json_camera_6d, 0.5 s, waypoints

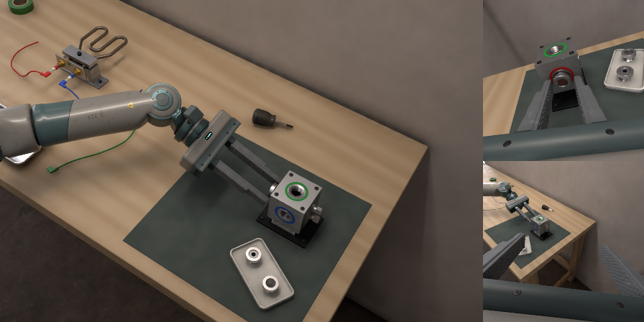R 284 218 575, -14 -44 89, 99 -1 15, 128. L 51 54 1037, 79 62 4, -55 73 -42, 37. Camera 906, 5 -62 -78
{"right": {"position": [0.284, 0.218, 0.575], "rotation": [0.062, -0.898, -0.436, 0.988, -0.006, 0.153], "gripper": 0.128}, "left": {"position": [0.051, 0.054, 1.037], "rotation": [0.286, -0.306, -0.908, -0.548, 0.725, -0.417], "gripper": 0.037}}

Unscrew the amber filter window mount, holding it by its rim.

{"right": {"position": [0.284, 0.218, 0.576], "rotation": [0.062, -0.898, -0.436, 0.988, -0.006, 0.152], "gripper": 0.128}, "left": {"position": [0.051, 0.052, 1.036], "rotation": [-0.113, 0.428, -0.897, -0.301, 0.845, 0.441], "gripper": 0.037}}
